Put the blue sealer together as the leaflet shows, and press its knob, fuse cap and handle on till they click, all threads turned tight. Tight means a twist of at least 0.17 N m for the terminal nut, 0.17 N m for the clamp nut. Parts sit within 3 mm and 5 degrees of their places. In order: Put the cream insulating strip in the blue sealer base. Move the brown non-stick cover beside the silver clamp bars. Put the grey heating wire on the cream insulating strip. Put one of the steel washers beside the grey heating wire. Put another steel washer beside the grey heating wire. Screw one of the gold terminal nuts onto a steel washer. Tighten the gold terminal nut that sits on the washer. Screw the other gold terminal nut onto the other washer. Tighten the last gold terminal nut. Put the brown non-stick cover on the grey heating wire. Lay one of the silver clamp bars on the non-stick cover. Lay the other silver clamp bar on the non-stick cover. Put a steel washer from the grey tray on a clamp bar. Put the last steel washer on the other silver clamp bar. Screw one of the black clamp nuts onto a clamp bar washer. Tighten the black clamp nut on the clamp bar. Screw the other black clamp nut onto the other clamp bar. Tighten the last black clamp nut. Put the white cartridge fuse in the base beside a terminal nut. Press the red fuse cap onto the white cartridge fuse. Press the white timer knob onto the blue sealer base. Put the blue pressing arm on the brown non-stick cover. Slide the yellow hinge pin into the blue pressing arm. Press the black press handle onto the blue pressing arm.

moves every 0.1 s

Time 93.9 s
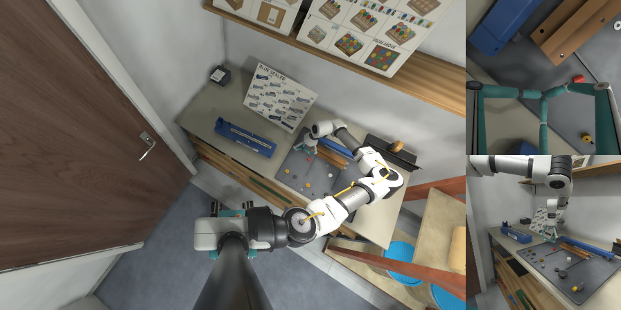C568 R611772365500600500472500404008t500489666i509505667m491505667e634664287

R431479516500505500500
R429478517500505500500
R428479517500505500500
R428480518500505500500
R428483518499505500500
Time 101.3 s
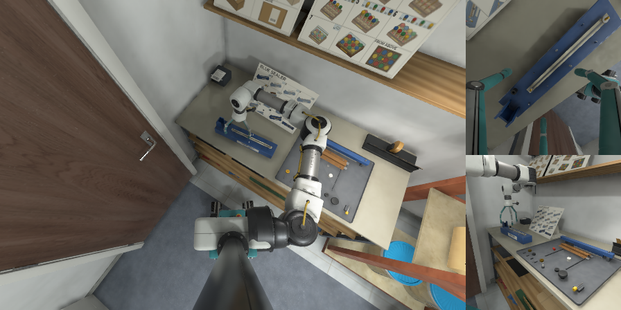C569 R510743387501600501486501401149t500419700i570541700m430540699e581658338

R546504463499445500500t500511500i490494500m510494500
R546504462499445500500t500511500i490494500m511494500
R546504462500444500500t500511500i490494500m511494500
R546504463500444500500t500511500i490494500m511494500
R546504463500444499500t500511500i490494500m511494500
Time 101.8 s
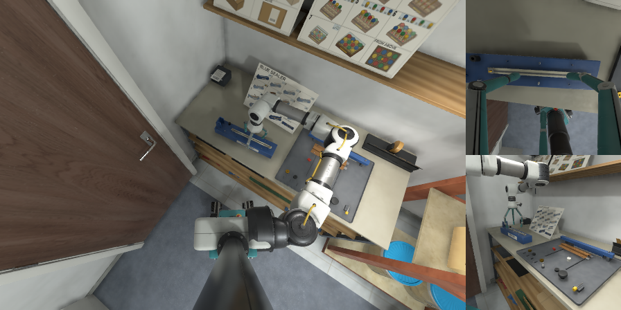C568 R528745373500600502557502418114t500435700i555532699m446531699e603658326

R546504463499444499500t500511500i490494500m511494500e544497464
R546504462499444499500t500511500i490494500m511494500e544496460
R546504462499444499500t500511500i490494500m510494500e543495457
R546504462500444500500t500512500i490494500m510494500
R546506463500444499500t500512500i490494500m510494500
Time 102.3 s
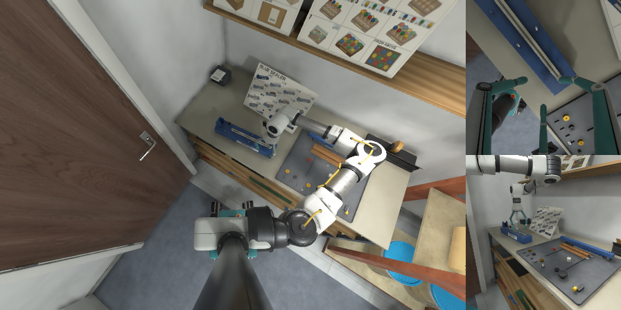C568 R548747357499600501599501488076t500454700i539522699m463522699e622656309

R546507463500444500500t500512500i490494500m510494500
R546511463499444499500t500512500i490494500m510494500
R546515463499444499500t500513500i489494500m510494500
R546520463500444499500t500512500i490494500m504497500
R545523463500445500500t500506498i493496498m507496498
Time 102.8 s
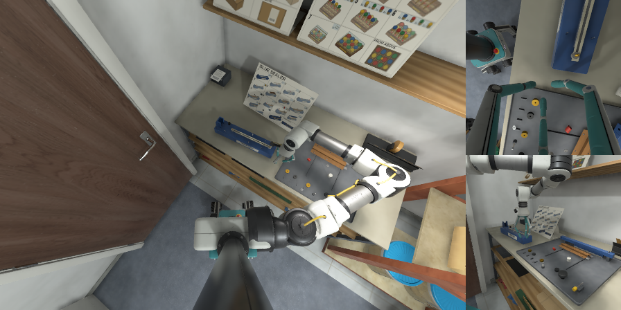C568 R570754340499600501570500571036t500476700i521512699m477513699e635658287

R543524465500447499500t500502500i499500500m502499500
R539525468500452499500t500503499i497498499m503498499
R529523476500463499500t500511498i488493497m511494497
R519521484500476500500t500501500i499500500m501500500
R509516492500488500500t500496502i503502502m498502502
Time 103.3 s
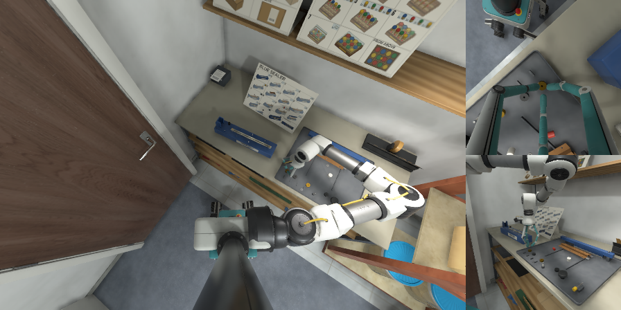C568 R584765330499600500520500598023t500482698i515509698m485509698e640658270

R503510496t500494502
Rm498501501
hold
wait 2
R498499500
hold
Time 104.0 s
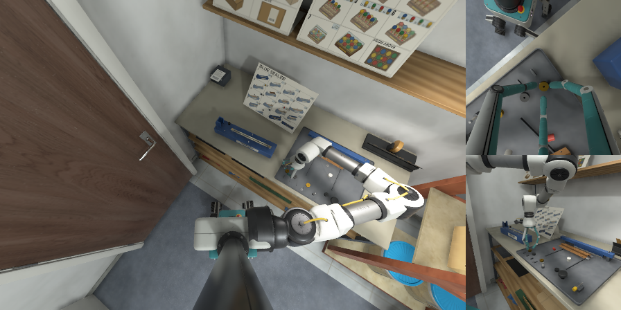C568 R584767329499600500518500598031t500478700i519511700m481511700e640659269

hold
R499499499
hold
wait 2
R498507499500500499500
R498514498499500498500
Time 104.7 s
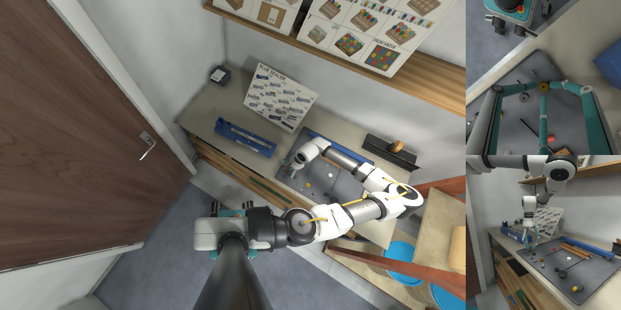C568 R584768329499600500518500598031t500478700i519511700m481511700e640659270

R498515499e498501510
R499510499
R499505499
hold
hold
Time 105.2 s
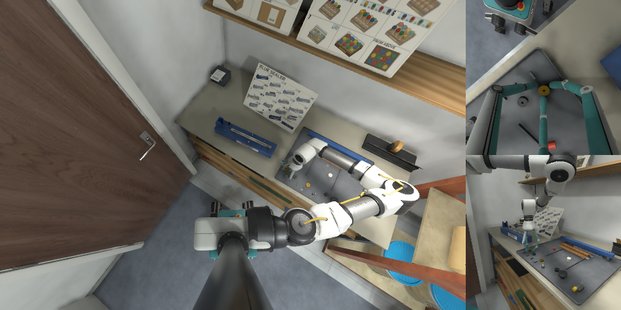C568 R584772329500600499518501598031t500478700i519511700m481511700e640660273

hold
Rt500506500i495497500m504497500
hold
Rt500506500i495497500m504497500
Rt500502499i497498499m503499499
Rt500509496i488493495m512493495
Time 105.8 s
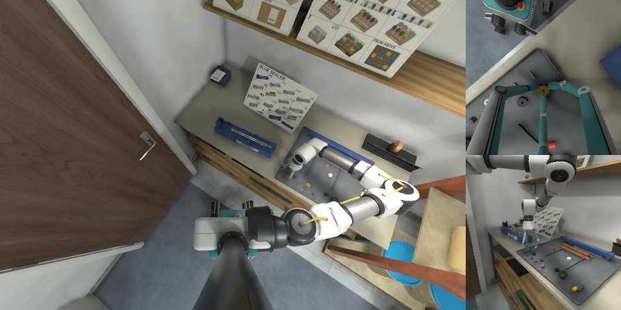C568 R584772329500600499518501598022t500484700i515509700m484509700e640660273

Rt500516494i479488491m521488491
Rt500520492i475486488m525486489
Rt500519493i476485489
R499496499
R499492499m524485489
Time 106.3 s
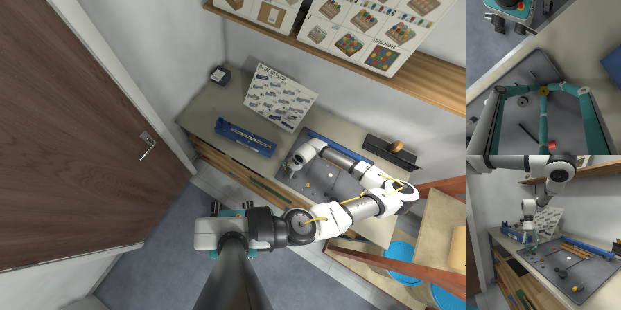C568 R584772329500600499518501598018t500486698i513509699m486509699e640660273

R499485499
R498477499
R499477499
R499484499
hold
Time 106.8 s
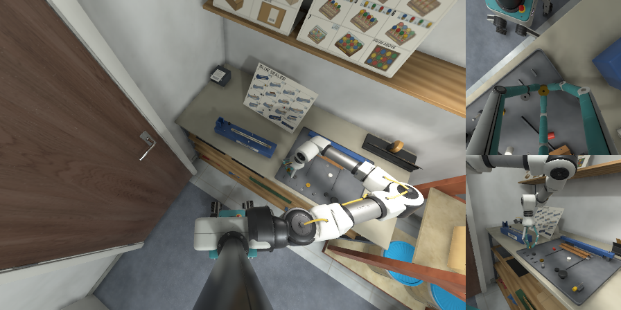C568 R584765329500600499518500598018t500486698i513509699m486509699e640658270

hold
hold
R490493510500495500500i477484489m523484489
R481487522501490500500
R470480538501484500500
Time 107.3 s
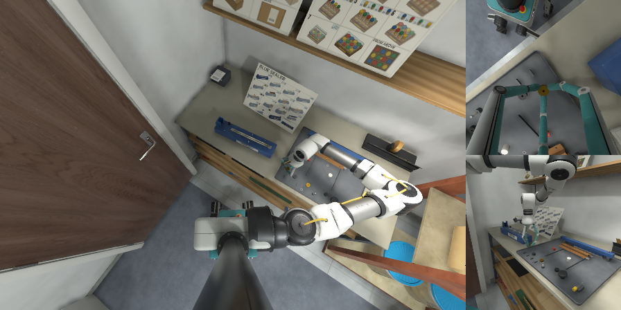C568 R582763332500600500513500599018t500486698i513509699m486508699e639658274

R462476547501480500500
R457473553501478500500e476496558
R455473555501477500500e473493558
R457475553501477500500e471492554
R461480548501479500500i478483489
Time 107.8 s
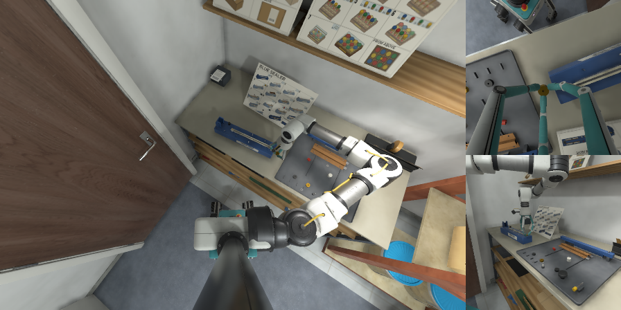C568 R565753354500600501481499598018t500486698i513509699m486508699e629657298

R470488537501484500500
R479496525501489500500
R488502513501494500500
R495504504
R498503500
